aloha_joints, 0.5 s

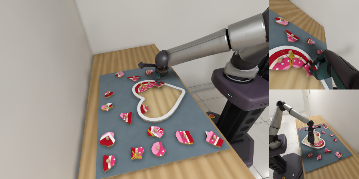R joints -48 48 -67 105 6 56 90, 466 -113 55, 0 -1 -100, -26 -97 1, 1, tips 15 35 124, 16 58 126, 6 45 64, -10 42 58, -22 41 53. Torso joints 566. Base. Camera 673 514 561, -7 -76 -64, -98 18 -11
[-0.841, 0.830, -1.173, 1.826, 0.112, 0.971, 1.573, 0.01, 0.015, 0.035, 0.124, 0.016, 0.058, 0.126, 0.006, 0.045, 0.064, -0.010, 0.042, 0.058, -0.022, 0.041, 0.053, 0.566, 0.000, 0.000, 0.000]

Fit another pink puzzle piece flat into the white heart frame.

[-0.824, 0.837, -1.158, 1.822, 0.120, 0.967, 1.566, 0.00, 0.016, 0.044, 0.122, 0.017, 0.049, 0.123, 0.006, 0.045, 0.064, -0.010, 0.041, 0.058, -0.021, 0.040, 0.053, 0.566, 0.000, 0.000, 0.000]
